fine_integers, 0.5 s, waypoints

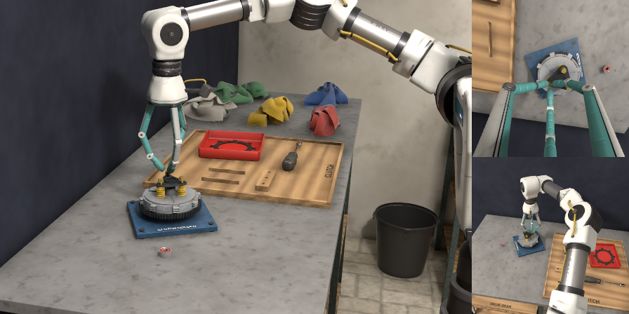R 674 -17 114, 0 0 -100, 34 94 0, 10, tips 0 -11 199, 9 6 200, -11 6 200. Base. Camera 274 1241 609, 18 -92 -34, -98 -20 2
67441,-1682,11447,-5482,-30889,-61,1016,0,-1107,19880,945,606,19959,-1068,577,19971,0,0,0

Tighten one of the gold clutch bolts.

67443,-1690,11491,14422,-27909,-43,1568,0,-1412,19971,1197,781,19978,-1189,686,19981,-2,6,0
